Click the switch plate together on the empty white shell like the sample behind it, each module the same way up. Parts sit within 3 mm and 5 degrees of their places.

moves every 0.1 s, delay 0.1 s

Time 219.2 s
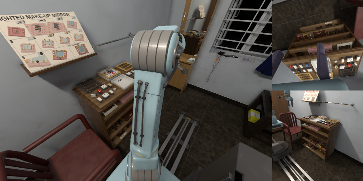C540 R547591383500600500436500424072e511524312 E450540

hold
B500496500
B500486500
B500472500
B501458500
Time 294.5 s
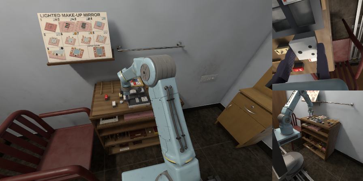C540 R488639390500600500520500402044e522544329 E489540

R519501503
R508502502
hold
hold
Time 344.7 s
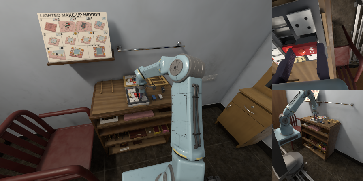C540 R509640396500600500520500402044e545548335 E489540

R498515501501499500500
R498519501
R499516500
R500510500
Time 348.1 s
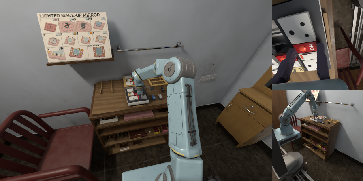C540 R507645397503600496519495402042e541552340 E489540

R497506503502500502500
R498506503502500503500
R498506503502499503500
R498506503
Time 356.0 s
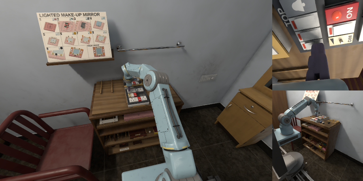C540 R488645422500600500521500402000e527571353 E489540

R543495486500500500540
R547498484500501500540
R550500484499501500540
R550501484499500500535
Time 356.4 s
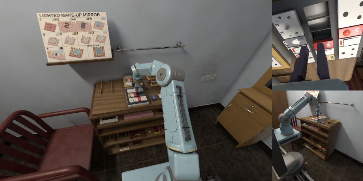C540 R508644415500600500520500402032e541561347 E489540

R550501483
R548502484
R546505486
R540507487
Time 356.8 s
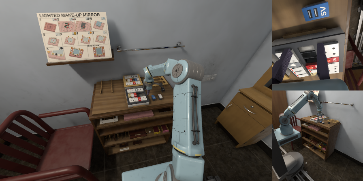C540 R529645408500600500520500402053e554555341 E489540

R530506490
R518504494
R507502498
hold
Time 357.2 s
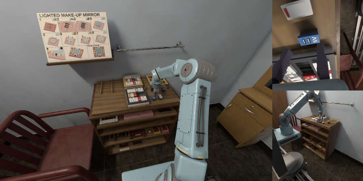C540 R538647405500600500520500402053e559553339 E489540

hold
R500500500
R500502500
R500508498
R499515497
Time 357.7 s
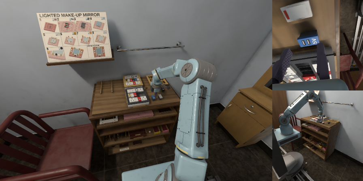C540 R538648405500600500520500402053e559554339 E489540

R499516498
R499514500
R500508500
R500502501
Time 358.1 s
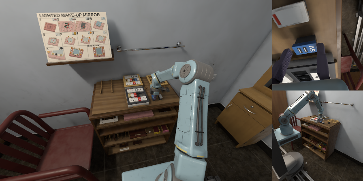C540 R538654404500600500520500402053e559556341 E489540

hold
hold
R500500500500500500482
hold
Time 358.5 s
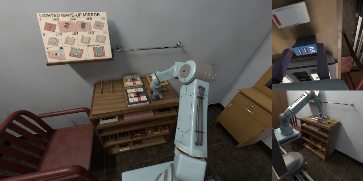C540 R538654405500600500520500402053e559556341 E489540

hold
hold
hold
hold
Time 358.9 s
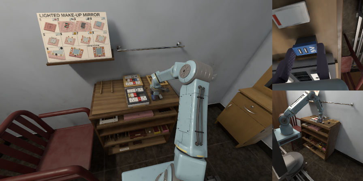C540 R538654405500600500520500402044e559556341 E489540

hold
hold
R499495500
R496488501
R487478503
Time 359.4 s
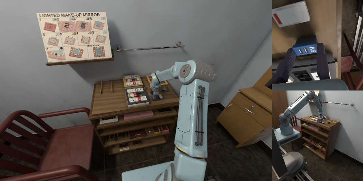C540 R537651405500600500520500402044e559555340 E489540

R478472505e490493496
R468472507
R462477509
R459486510
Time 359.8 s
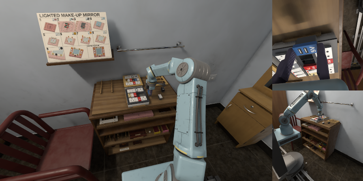C540 R522639408500600500520500402044e552553340 E489540

R462496509
R472502507
R483503504
R493501502
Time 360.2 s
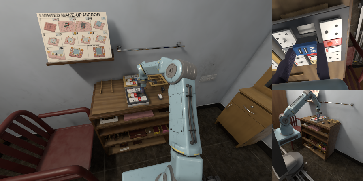C540 R511639411500600500520500402044e544556343 E489540

hold
hold
hold
R500508499
R499516498501500501500
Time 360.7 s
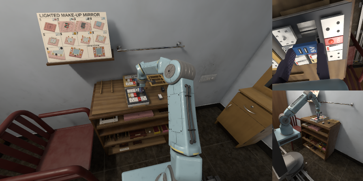C540 R511639411500600500520500402044e544557344 E489540

R499520499
R500517500
R500510500
hold
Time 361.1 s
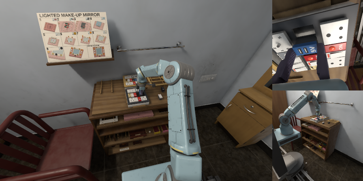C540 R511647411499600500520501402044e544559346 E489540

hold
hold
R500503500
R500505500500500500510
R500505500500500500504
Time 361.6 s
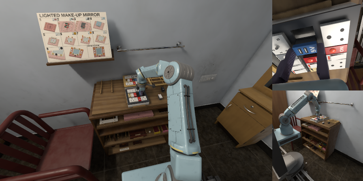C540 R511648411499600501520501402044e544559346 E489540

R500501500
R500495500
R500490500
R500492501
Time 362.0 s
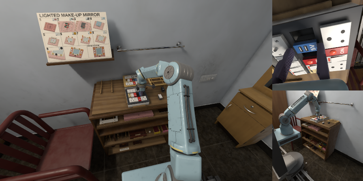C540 R511647411499600501520501402048e544558345 E489540

R500498504500500500460
R499500506500500499460
R498501507500500499460
R498503505
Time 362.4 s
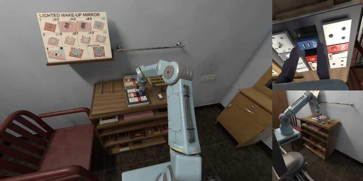C540 R511646412500600501520501402022e543560346 E489540

R499505504
R500509501
R500513500
R500514500
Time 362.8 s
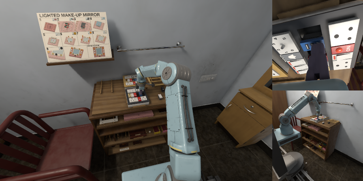C540 R510649414500600501520501402000e543561348 E489540

R500518500
R500519500
hold
hold
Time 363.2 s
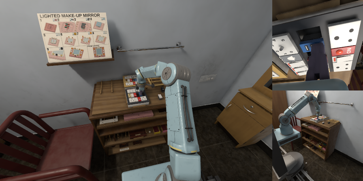C540 R510649414500600501520501402000e543562349 E489540

R500509500
R500500500
R500493500
R504488500
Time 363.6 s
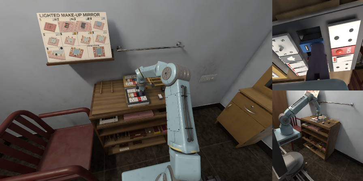C540 R510648413500600500520500402000e543561347 E489540

R517487498
R531491496500500500540
R543496494500500500540
R548500494500499500540
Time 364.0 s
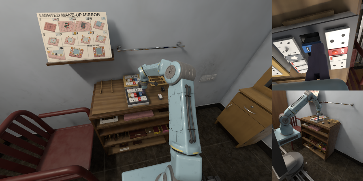C540 R520644412500600501520501402007e550557344 E489540

R550503494500500500540e531496491
R550505494
R546505494
R540504494
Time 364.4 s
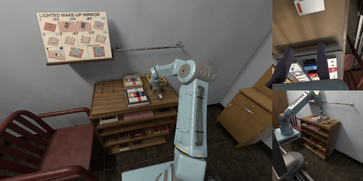C540 R541645410500600501520501402053e562555340 E489540

R529503496
R518502498
R507501499
hold
